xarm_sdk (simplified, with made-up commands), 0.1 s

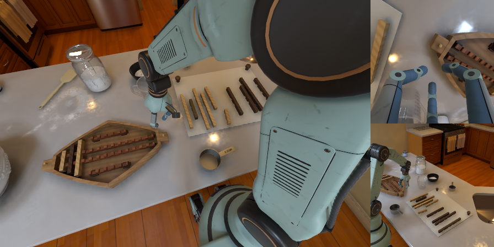R 378 195 100, 1 13 -99, 4 99 13, 37, tips 0 -19 146, 26 15 147, -26 15 147. Base. Camera 37 190 596, 49 -15 -86, -30 -96 0
arm.set_servo_cartesian([377.8, 195.5, 99.8, 172.5, 0.0, 177.7])
arm.set_gripper_position(220)
arm.move_thumb(0.0, -19.2, 146.4)
arm.move_index(25.8, 15.1, 146.7)
arm.move_middle(-25.9, 15.0, 146.8)
base.move(0.0, 0.0, 0.0)

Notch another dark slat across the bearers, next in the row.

arm.set_servo_cartesian([387.1, 127.2, 99.0, 174.5, 0.0, 177.2])
arm.move_index(25.8, 15.0, 146.7)
arm.move_middle(-25.8, 15.2, 146.9)
base.move(-0.1, -0.1, 0.0)
